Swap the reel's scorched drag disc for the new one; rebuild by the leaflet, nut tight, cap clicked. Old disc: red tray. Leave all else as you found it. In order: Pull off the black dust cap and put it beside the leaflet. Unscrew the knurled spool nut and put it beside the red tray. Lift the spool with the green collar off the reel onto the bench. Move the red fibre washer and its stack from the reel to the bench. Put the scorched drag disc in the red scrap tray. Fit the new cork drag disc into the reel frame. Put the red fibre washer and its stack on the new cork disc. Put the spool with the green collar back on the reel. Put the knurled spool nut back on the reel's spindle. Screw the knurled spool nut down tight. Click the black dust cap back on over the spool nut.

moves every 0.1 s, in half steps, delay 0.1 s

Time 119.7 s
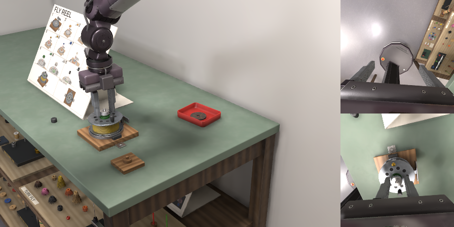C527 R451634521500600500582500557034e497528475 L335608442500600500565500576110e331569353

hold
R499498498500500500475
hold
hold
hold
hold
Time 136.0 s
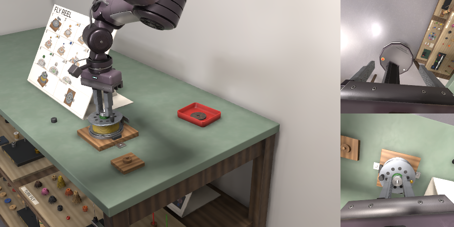C527 R451634521500600500420500560023e494545464 L335608442500600500565500576110e331569353

hold
R499498498500494500500
R497496497500462500500
R499496498500426500500
R499498498500406500500
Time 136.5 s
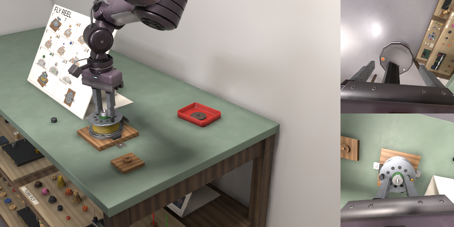C527 R452634521500600500410500544034e495543465 L335608442500600500565500576110e331569353

R499498498500400500500
R499498498500400500500
R499498498500400500500
R499498498500400500500
R501498498500400500500
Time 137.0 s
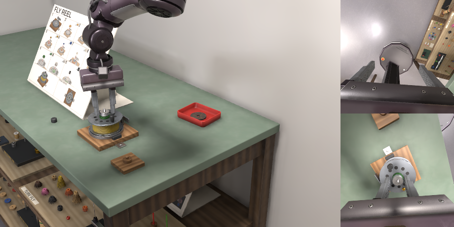C527 R451634521500600500412500452034e496538469 L335608442500600500565500576110e331569353

R499498498500400500500
R499498496500398500500
R499498498500398500500
R499498498500400500500
R501498498500400500500
